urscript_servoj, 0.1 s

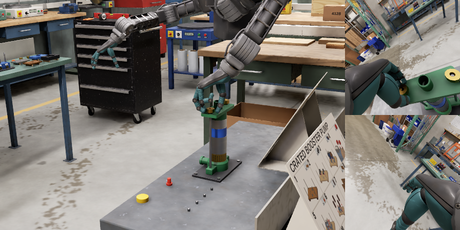R joints 68 44 -80 99 -138 66 -119, 612 -174 207, 0 0 -100, 100 0 0, 96, tips 15 -12 123, 21 106 124, 4 106 125, -13 107 122. L joints 50 127 -96 90 -13 46 84, 180 716 235, 0 0 -100, -96 27 0, 30, tips 15 -24 124, 24 -69 125, 6 -70 125, -10 -40 66. Torso joints 387. Base. Camera 336 2137 663, -2 -95 -30, -100 3 -2
servoj([1.1844, 0.7756, -1.3961, 1.7278, -2.4128, 1.1582, -2.0714]) # right
rq_move(0) # right
set_thumb([0.015, -0.012, 0.123]) # right
set_index([0.021, 0.106, 0.124]) # right
set_middle([0.004, 0.106, 0.125]) # right
set_ring([-0.013, 0.107, 0.122]) # right
servoj([0.8782, 2.2156, -1.6816, 1.5760, -0.2353, 0.8100, 1.4726]) # left
rq_move(175) # left
set_thumb([0.015, -0.024, 0.124]) # left
set_index([0.024, -0.069, 0.125]) # left
set_middle([0.006, -0.070, 0.125]) # left
set_ring([-0.010, -0.040, 0.066]) # left
set_torso([0.387])
set_base([0.000, 0.000, 0.0000])

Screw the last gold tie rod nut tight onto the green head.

servoj([0.8794, 2.2123, -1.6796, 1.5715, -0.2397, 0.8219, 1.4641]) # left
rq_move(199) # left
set_thumb([0.015, -0.029, 0.124]) # left
set_index([0.024, -0.064, 0.125]) # left
set_middle([0.006, -0.065, 0.125]) # left
